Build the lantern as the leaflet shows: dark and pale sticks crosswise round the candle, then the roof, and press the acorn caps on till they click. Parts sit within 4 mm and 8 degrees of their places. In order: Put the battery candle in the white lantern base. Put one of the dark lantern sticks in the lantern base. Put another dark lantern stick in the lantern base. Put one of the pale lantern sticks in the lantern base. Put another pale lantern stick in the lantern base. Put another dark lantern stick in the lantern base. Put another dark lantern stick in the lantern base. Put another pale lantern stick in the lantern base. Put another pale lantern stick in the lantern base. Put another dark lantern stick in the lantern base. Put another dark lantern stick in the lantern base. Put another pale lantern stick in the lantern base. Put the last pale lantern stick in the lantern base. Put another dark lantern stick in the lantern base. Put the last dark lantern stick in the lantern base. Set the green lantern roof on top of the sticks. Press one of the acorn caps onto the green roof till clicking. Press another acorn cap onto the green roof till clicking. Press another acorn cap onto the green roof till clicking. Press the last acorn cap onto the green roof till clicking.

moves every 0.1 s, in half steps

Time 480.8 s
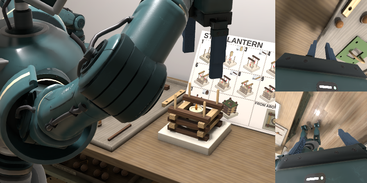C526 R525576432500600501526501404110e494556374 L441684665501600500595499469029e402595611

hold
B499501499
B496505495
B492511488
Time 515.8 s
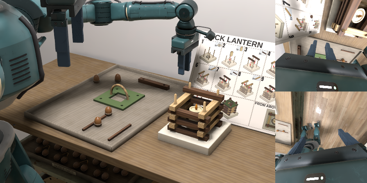C526 R468576446500600501491501400110e419556402 L538659615500600500444500417029e466612636

L457536594
L457540596
L459542594500502500500
L460544592
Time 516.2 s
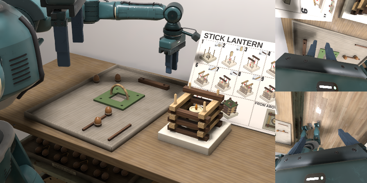C526 R468576446500600501491501400110e419556402 L529668635500600500444500417029e454612644

L460546590500502500500
L460548588
L462550588
L462554588500502500500e481500510
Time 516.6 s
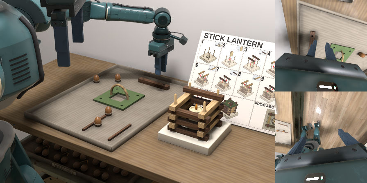C526 R468576446500600501491501400110e419556402 L521678655500600500443500418029e446613648

L463556582e485502506
L470548567e492508503
L477536548e496506502
L489518525e500502500
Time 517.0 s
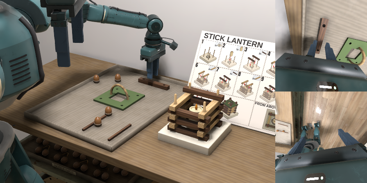C526 R468576446500600501491501400110e419556403 L514689669500600499442499419029e444614649

Le500504498
hold
hold
hold
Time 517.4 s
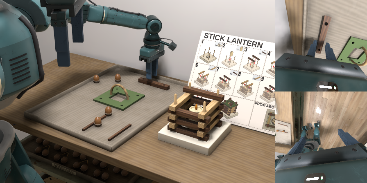C526 R468576446500600501491501400110e419556402 L514689670500600500442500418029e444614649

hold
hold
L498514498
L498530498
L498534498
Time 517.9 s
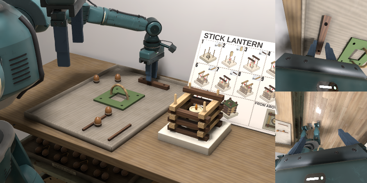C526 R468576446500600501491501400110e419556402 L514692670500600500442500418029e445616648

L500528500
L500516500
L500506500
hold
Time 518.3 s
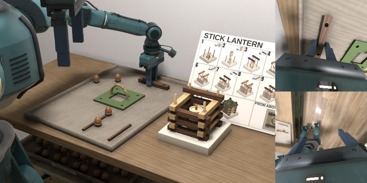C526 R468576446500600501491501400110e419556402 L514696670500600500442500418029e446617648

L500500500500500500471
hold
hold
hold
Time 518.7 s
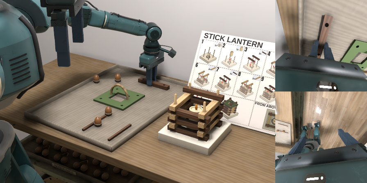C526 R468576446500600501491501400110e419556402 L514696670500600500442500418019e446617648

hold
hold
L501472494
L504446486
L508428465
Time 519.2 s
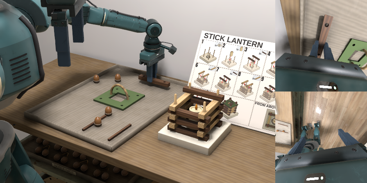C526 R468576446500600501491501400110e419556402 L514691669500600500442500418019e444615649

L511424439
L514426425
L515430419500498500500
L516436415
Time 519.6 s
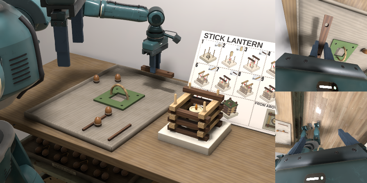C526 R468576446500600501491501400110e419556402 L517675654500600500443500418019e442610651

L516440411
L518446407e527492491
L519448403498498502500
L519452403
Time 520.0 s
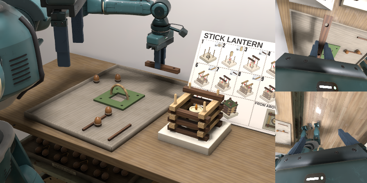C526 R468576446500600501491501400110e419556403 L520662634500600500443500418019e446609649

L519456402500498500500
L519460402
L519462400
L519468400
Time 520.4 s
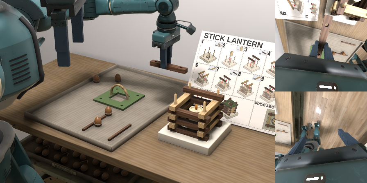C526 R468576446500600501491501400110e419556403 L524653613500600500444500417019e456610644

L520472396500498500500
L520478396e557496454
L520484396
L520492396
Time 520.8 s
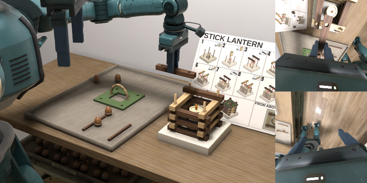C526 R468576446500600501491501400110e419556403 L528648590500600500445500417019e469610633

L520502394
L520514396498498500500
L517526401
L515530423
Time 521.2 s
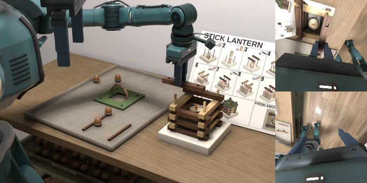C526 R468576446500600501491501400110e419556403 L532651568499600500446500416019e480612619

L510528445
L505518472
hold
L500500500
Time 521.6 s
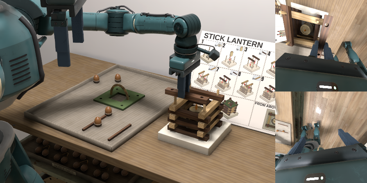C526 R468576446500600501491501400110e419556403 L533655560500600500446500416019e482614614

hold
L502500502
L508502515
L517506530500498500500
L515508528
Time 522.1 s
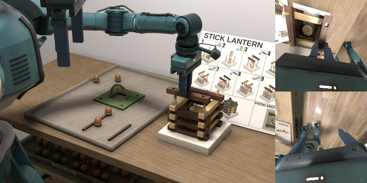C526 R468576446500600501491501400110e419556403 L535655563500600500446499416019e482614615

L508508515
L505510507
L502514502
L500520500
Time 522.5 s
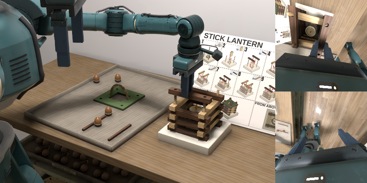C526 R468576446500600501491501400110e419556403 L536658566500600500446499416019e481615615

L500528500
L500536500
L500540500
L500526500
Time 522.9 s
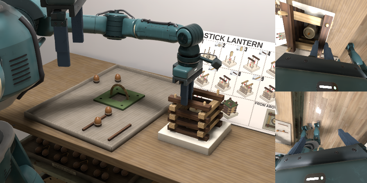C526 R468576446500600501491501400110e419556403 L536664566500600500446499416019e481618615

hold
hold
L500500500500500500515
L500500500500500500510
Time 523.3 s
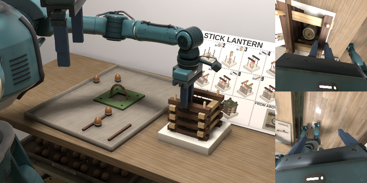C526 R468576446500600501491501400110e419556403 L537666566500600500446500416026e480619615

hold
hold
L500496500
L500474500e504480502
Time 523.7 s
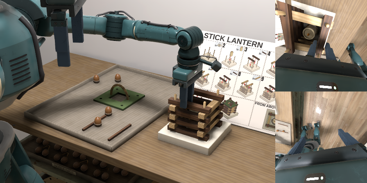C526 R468576446500600501491501400110e419556403 L536665566500600500446499416029e480619615

L497452506
L481448528
L460460554
L445482574500502500500
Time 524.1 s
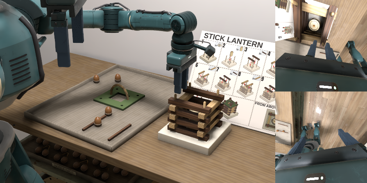C526 R468576446500600501491501400110e419556402 L531656573500600500446500416029e478614622

L439504582
L438518584
L438524584500502502500
L439528582
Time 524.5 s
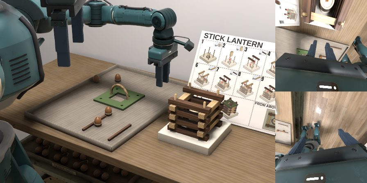C526 R468576446500600501491501400110e419556402 L517660591500600500445500417029e462614638

L439532582500502500500
L439534582500502500500
L439532580
L439534582502502502500
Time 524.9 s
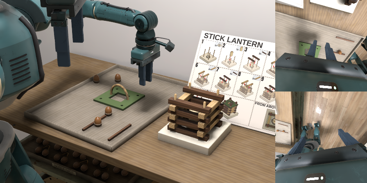C526 R468576446500600501491501400110e419556402 L504667609500600500444500417029e444610650

L441534582
L441534582500502500500
L441534580500502500500
L439534580500504500500
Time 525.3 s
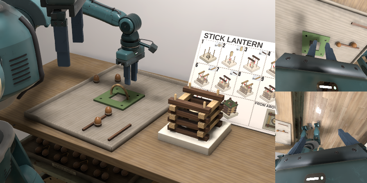C526 R468576446500600501491501400110e419556402 L492675626500600500442500418029e427602655

L441530578
L450522565
L464514548
L483508526
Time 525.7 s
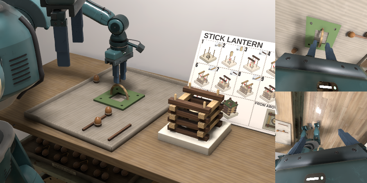C526 R468576446500600501491501400110e419556402 L482679639500600500442500419029e416594656

L495502508
hold
hold
L498516500
L496532500
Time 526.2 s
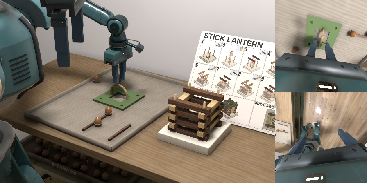C526 R468576446500600501491501400110e419556402 L482680639500600500442500419029e416593656

L498538500
L500532500
L500518500
hold
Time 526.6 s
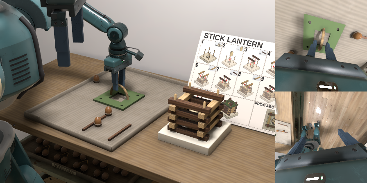C526 R468576446500600501491501400110e419556402 L482687639500600500442500419029e418595656

L500500500
L500500500500500500471
hold
hold
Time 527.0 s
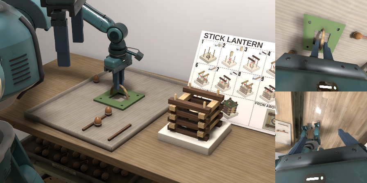C526 R468576446500600501491501400110e419556402 L482687639500600500442500419011e418595656

hold
hold
hold
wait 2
L502472496
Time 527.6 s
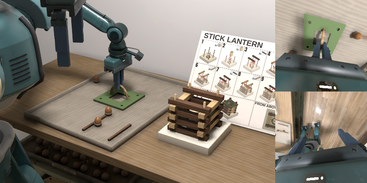C526 R468576446500600501491501400110e419556402 L481686639500600500442500419008e418595656

L507442493
L518416482e488498501
L532406469500498500500
L545408459
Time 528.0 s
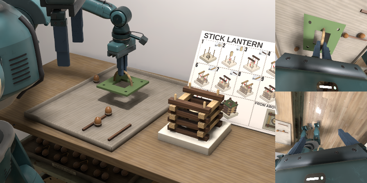C526 R468576446500600501491501400110e419556402 L485671636501600500442501418008e416595656

L554418450500498502500
L563428443
L567436437500498500500
L570446433
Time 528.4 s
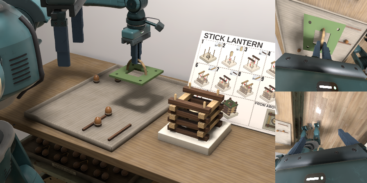C526 R468576446500600501491501400110e419556402 L500653622500600500443500418008e430602655

L574454430
L577464426500498500500
L577470426
L579476424
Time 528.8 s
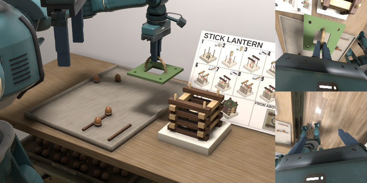C526 R468576446500600501491501400110e419556402 L514646608499600500444500417008e452609646

L579482424500498498500
L581490421e584494433
L581494423e578476430
L581496423
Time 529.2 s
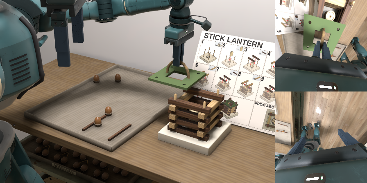C526 R468576446500600501491501400110e419556402 L534643589499600501445500416008e471608631

L581500423498498498500
L581506423
L576510428
L565510439
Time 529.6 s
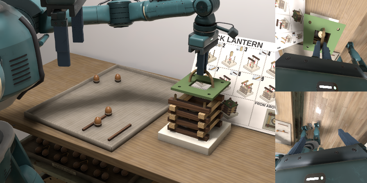C526 R468576446500600501491501400110e419556403 L550644573499600500446499416008e485606611

L547510455500498498500
L527506477
hold
hold
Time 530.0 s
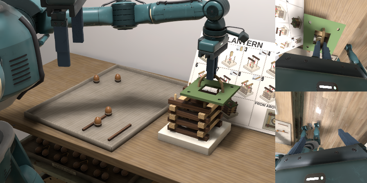C526 R468576446500600501491501400110e419556403 L555645569500600500447500415008e489605601

hold
L478504516
L456508529
L456508531
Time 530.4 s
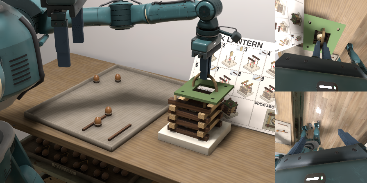C526 R468576446500600501491501400110e419556403 L549646573501600500447500415008e486607608

L467506523
L481506512
L489510507
L496512504
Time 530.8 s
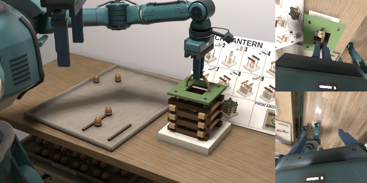C526 R468576446500600501491501400110e419556403 L546648575500600500447500415008e483609614

L500514502
L500522500e498502504
L500528500
L500520500
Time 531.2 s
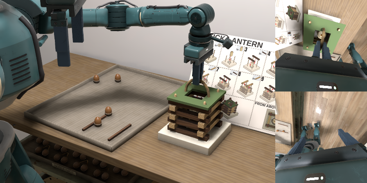C526 R468576446500600501491501400110e419556402 L545652575500600500446500416008e483610615

hold
hold
L500504500500500500516
hold
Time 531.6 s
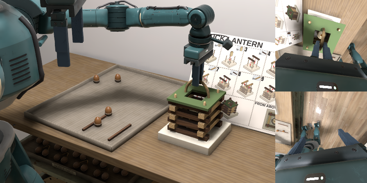C526 R468576446500600501491501400110e419556402 L545653575500600500446500416017e483610615

hold
hold
L498484504
L493460509
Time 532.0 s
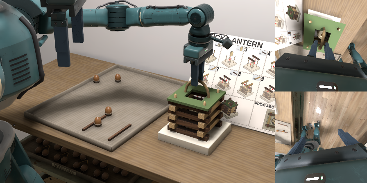C526 R468576446500600501491501400110e419556402 L545651575500600500446500416024e482610615

L477450530500502500510
L449462559
L431482579
L426500584
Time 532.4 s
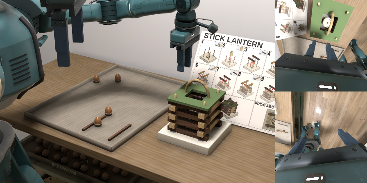C526 R468576446500600501491501400110e419556402 L534644588501600500446500416034e475608627

L426512584
L426520584500502502500
L426524584
L426528584
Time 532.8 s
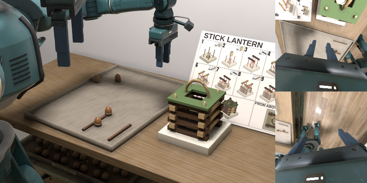C526 R468576446500600501491501400110e419556402 L518649606500600500445500417034e457609643

L428532583500502500500
L428534583
L429534581500502502500
L429536581
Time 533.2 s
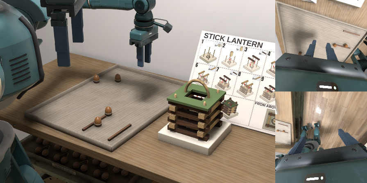C526 R468576446500600501491501400110e419556402 L503656624500600500444500417034e436605653

L429538581
L431540581500502500500
L431540579
L429542581e430464500
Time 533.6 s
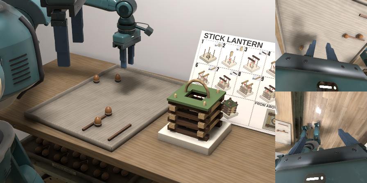C526 R468576446500600501491501400110e419556402 L488665642500600500443500418034e418595656

L431542579500502500500e436472497
L433542577
L431544579
L431546579502502502500
